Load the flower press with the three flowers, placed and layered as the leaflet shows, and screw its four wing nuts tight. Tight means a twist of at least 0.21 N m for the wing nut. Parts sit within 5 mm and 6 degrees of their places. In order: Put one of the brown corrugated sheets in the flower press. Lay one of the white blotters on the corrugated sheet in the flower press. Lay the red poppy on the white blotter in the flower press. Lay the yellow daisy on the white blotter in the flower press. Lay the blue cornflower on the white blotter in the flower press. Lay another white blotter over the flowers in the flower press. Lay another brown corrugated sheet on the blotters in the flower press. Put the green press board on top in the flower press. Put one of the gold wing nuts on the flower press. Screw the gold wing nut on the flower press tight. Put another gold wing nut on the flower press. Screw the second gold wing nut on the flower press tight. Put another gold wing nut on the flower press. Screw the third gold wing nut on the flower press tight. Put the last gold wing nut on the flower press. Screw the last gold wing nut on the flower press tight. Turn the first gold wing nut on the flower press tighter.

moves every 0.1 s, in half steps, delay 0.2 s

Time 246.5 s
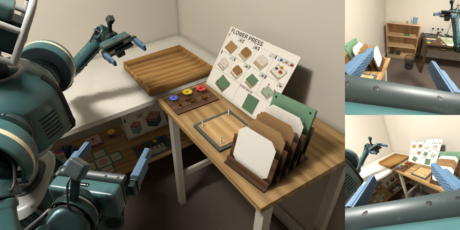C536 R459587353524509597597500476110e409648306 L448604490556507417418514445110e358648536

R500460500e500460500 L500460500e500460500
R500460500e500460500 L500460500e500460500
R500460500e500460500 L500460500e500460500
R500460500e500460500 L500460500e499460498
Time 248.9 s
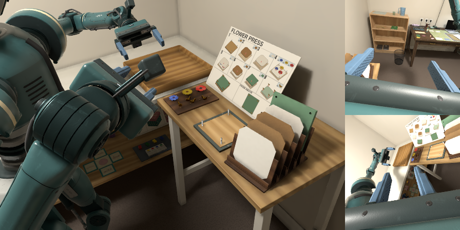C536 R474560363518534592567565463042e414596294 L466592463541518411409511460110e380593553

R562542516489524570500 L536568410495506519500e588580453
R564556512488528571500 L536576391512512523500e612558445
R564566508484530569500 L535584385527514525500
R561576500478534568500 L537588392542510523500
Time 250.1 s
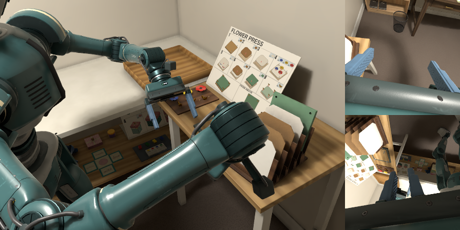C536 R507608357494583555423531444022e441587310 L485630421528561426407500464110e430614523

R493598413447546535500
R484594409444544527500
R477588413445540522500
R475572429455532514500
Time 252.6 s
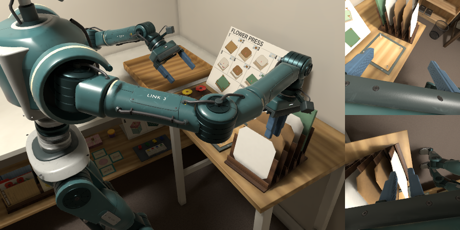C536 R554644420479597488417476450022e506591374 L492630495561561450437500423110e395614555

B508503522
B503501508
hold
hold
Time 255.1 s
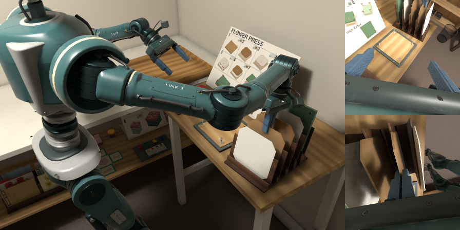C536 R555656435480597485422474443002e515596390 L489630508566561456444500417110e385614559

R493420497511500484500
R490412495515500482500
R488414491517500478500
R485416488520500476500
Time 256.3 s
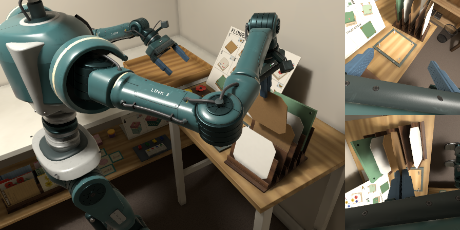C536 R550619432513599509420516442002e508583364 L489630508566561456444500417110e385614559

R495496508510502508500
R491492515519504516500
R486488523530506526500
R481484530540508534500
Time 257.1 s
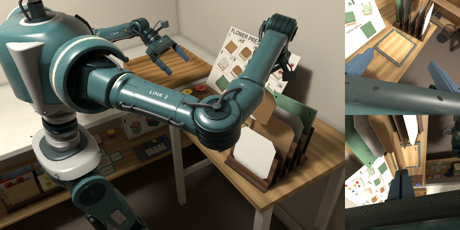C536 R546616439489592538413510452002e506584361 L489630508566561456444500417110e385614559

R470520523540520541500
R470526523540522541500
R469530522538524542500
R469530519535524542500
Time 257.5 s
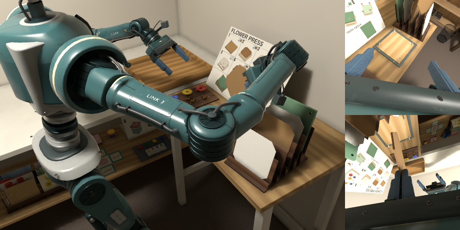C536 R540618445471570566406495465002e502586356 L489630508566561456444500417110e385614559

R468532517533526543500
R468534517533528543500
R470536516532530541500
R472540515531532542500
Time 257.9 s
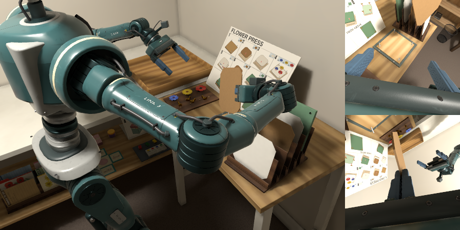C536 R532626450470535589407469481002e497588349 L489630508566561456444500417110e385614559

R473542514531534542500
R474544516530534540500e494528501
R476546517527536540500e491542505
R478546518527538540500
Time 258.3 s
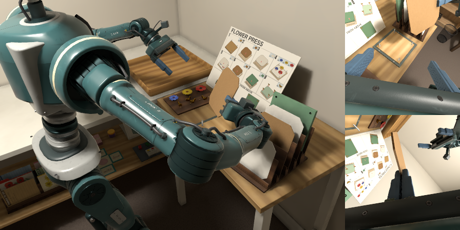C536 R526634453485509598415447492002e494591348 L489630508566561456444500417110e385614559

R480550517527538540500
R482550520524540539500
R484552524522540540500
R486554527521542538500
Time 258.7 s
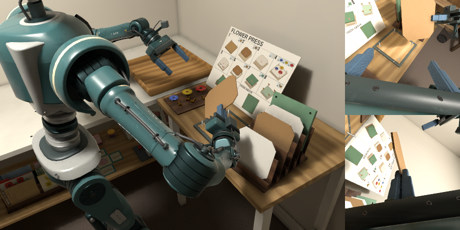C536 R521646457517486598436423500002e489608350 L489630508566561456444500417110e385614559

R490556530521544538500
R492556533519546538500
R494554536516546537500
R495554541514546538500e423588566
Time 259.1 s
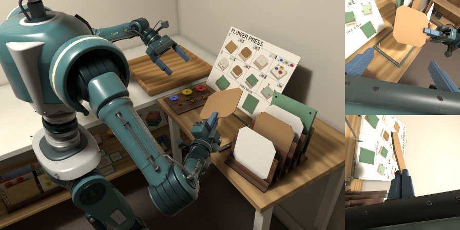C536 R518657462547481586459409503002e480624355 L489630508566561456444500417110e385614559

R499552543510544536500
R501548544508542532500
R500538535504534526500
R499526524502524518500
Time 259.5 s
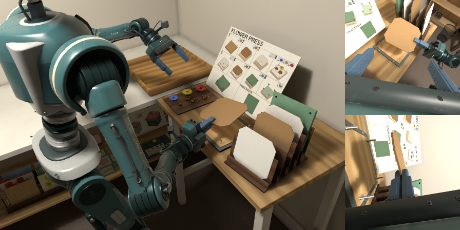C536 R517669471578490562486401502002e463644369 L489630508566561456444500417110e385614559

R500512512501512509500
R500504504
hold
hold
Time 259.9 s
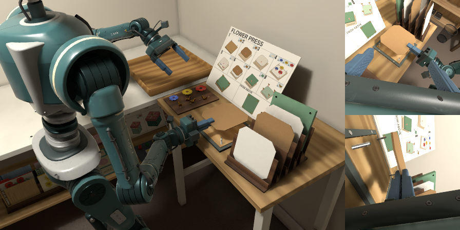C536 R517675477589501546500400501002e454651382 L489630508566561456444500417110e385614559

R504512502496498509500
R506524506493498519500
R504534502493498516500
R501538502
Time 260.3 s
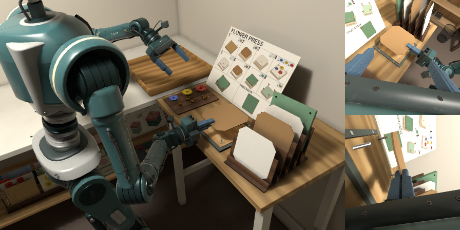C536 R517676477588504547503400502002e454651382 L489630508566561456444500417110e385614559

R500538500
R500532500
R500520500
R500510500
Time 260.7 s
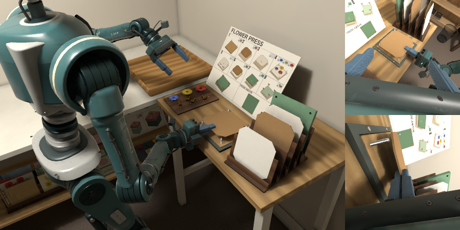C536 R518684478587511547510401505002e454651383 L489630508566561456444500417110e385614559

hold
hold
hold
R500500500500500500510
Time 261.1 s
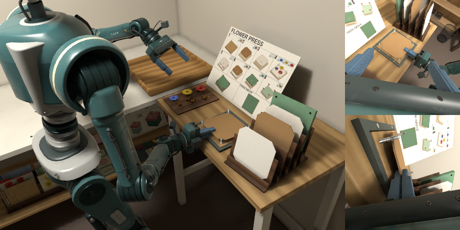C536 R518687478587511547510401505002e454651384 L489630508566561456444500417110e385614559

hold
hold
hold
R491500496
R475500487
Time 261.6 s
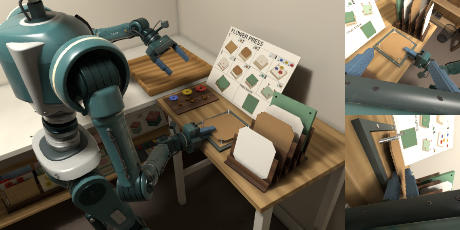C536 R518687478587511547510401505012e454651384 L489630508566561456444500417110e385614559

R464488480501500497500
R461468479504500491500e490492469
R469450472507490484500
R481436458503470479500
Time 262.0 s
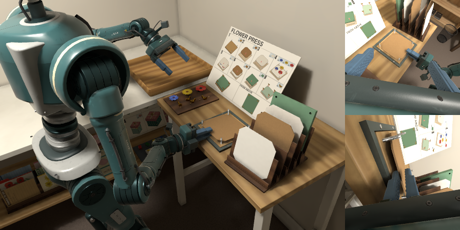C536 R513686475587511547509401505012e451651381 L489630508566561456444500417110e385614559

R492436449498454478500
R498444447492446476500
R503450449488442477510
R507456454487444475500
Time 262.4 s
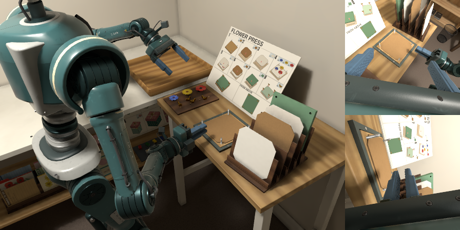C536 R508673467577499564495400504012e459642364 L489630508566561456444500417110e385614559

R510458456488446472500
R513460457487446471500
R514464458484448470500
R516466462484448467500
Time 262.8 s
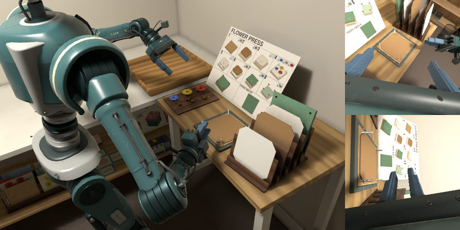C536 R510663456544495590475403507022e479619349 L489630508566561456444500417110e385614559

R518468465483450466500
R521472469481452465500
R520476471478454464500
R523478472478454464500
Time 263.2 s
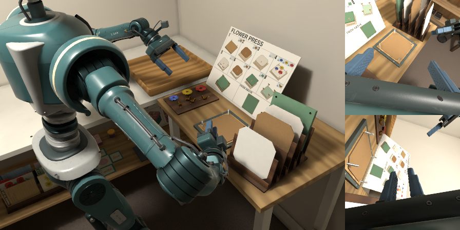C536 R513655447506501600450413503022e490599346 L489630508566561456444500417110e385614559

R525482475478454464500
R527484476475454464500
R530488479474458462500
R532488480473458460500
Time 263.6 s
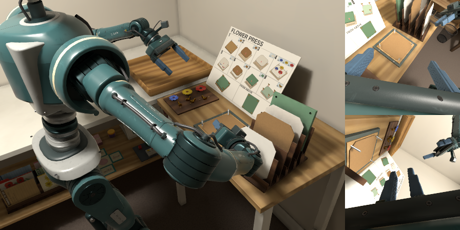C536 R518650441474520594429430495022e493592347 L489630508566561456444500417110e385614559

R534490483470458462500
R537492484468460463500
R538494486468462463500
R538494486466462464500
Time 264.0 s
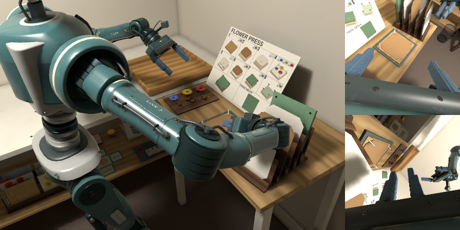C536 R525648437455548576416449482022e497591351 L489630508566561456444500417110e385614559

R539496487465462465500
R540496489465462465500
R540498489463462467500
R541504491459462469500
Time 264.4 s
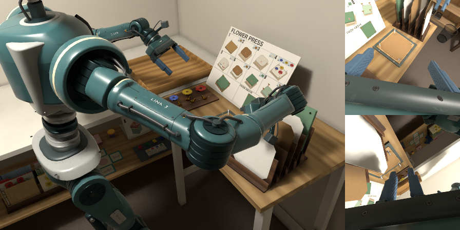C536 R534646434454575547412466468022e503593359 L489630508566561456444500417110e385614559

R540510492461464470500
R536516494460466473500
R532520494464470475500
R524518497472478482500
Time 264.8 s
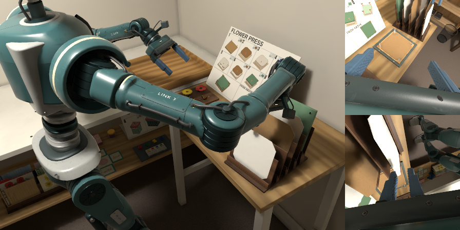C536 R543646432465593510416474452022e510593372 L489630508566561456444500417110e385614559

R514512496482488490500
hold
R500502500499498498500
hold
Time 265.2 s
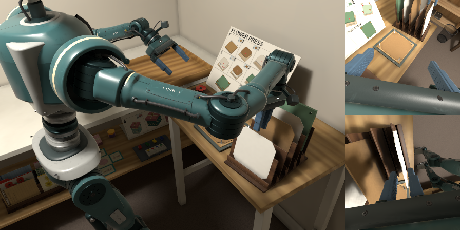C536 R548650431478596485422474444022e513594380 L489630508566561456444500417110e385614559

hold
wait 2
R499502498
hold
hold
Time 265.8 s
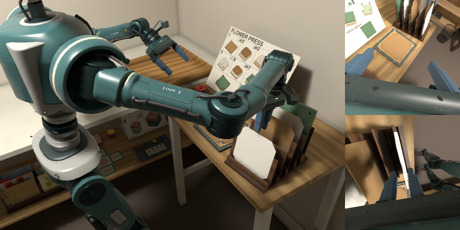C536 R548650431479597484422474443022e513594380 L489630508566561456444500417110e385614559

hold
R495518496
R490534492
R490540492
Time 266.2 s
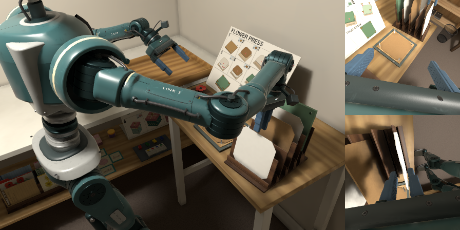C536 R548650430479597484422474443022e513594380 L489630508566561456444500417110e385614559

R492534495502500499478
R496520498
R499506498
hold
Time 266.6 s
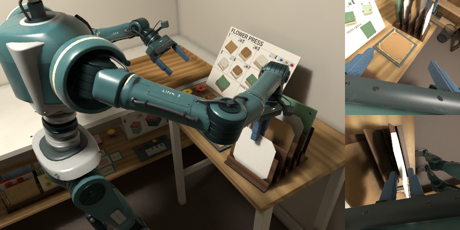C536 R546658429480597485422475443018e512596378 L489630508566561456444500417110e385614559

hold
hold
R500496500
R500478500502500499500
